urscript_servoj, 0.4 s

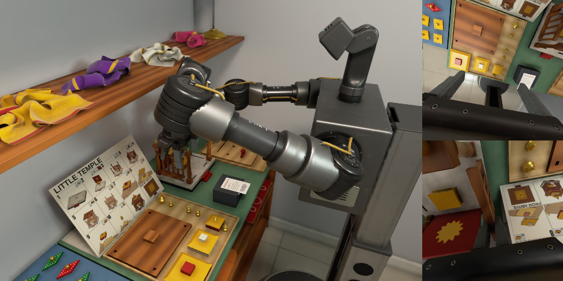R joints 88 -9 -105 28 -67 1 -51, 734 -61 164, 31 0 -95, 0 100 0, 11. L joints 117 21 -101 102 -84 24 170, 506 150 354, 0 0 -100, 0 -100 0, 110. Torso joints 779. Base. Camera 135 860 884, 32 -80 -51, -93 -37 0
servoj([1.5379, -0.1534, -1.8384, 0.4872, -1.1628, 0.0182, -0.8833]) # right
rq_move(229) # right
servoj([2.0408, 0.3595, -1.7594, 1.7833, -1.4613, 0.4252, 2.9757]) # left
rq_move(0) # left
set_torso([0.779])
set_base([0.000, 0.000, 0.0000])

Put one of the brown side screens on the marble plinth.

servoj([1.5255, -0.1804, -1.8444, 0.4355, -1.1714, 0.0104, -0.8420]) # right
rq_move(255) # right
